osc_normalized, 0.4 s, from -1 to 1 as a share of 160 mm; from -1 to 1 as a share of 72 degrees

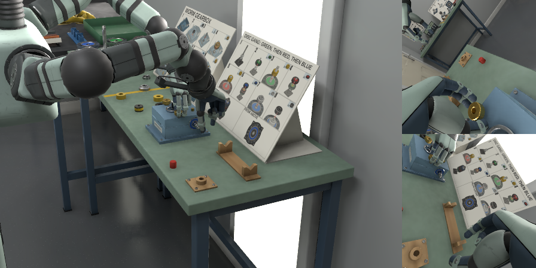R 449 -312 172, 0 0 -100, 82 58 0, 20, tips 13 16 105, 13 62 105, 5 37 62, -9 34 55. L 488 -18 90, 0 0 -100, 8 100 0, 30, tips 14 -18 104, 20 -61 105, 5 -61 105, -8 -34 52. Base. Camera -51 -1400 695, 37 83 -42, 92 -40 1

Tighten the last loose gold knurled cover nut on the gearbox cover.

[-0.001, -0.002, 0.000, 0.000, 0.000, 0.000, 0.49, 0.000, 0.000, 0.000, 0.000, 0.000, 0.000, 0.000, 0.000, 0.000, 0.000, 0.000, 0.000, 0.001, -0.002, -0.002, 0.006, 0.006, 0.594, 0.26, 0.000, 0.000, 0.000, 0.000, 0.000, 0.000, 0.000, 0.000, 0.000, 0.000, 0.003, 0.011, 0.000, 0.000, 0.000]
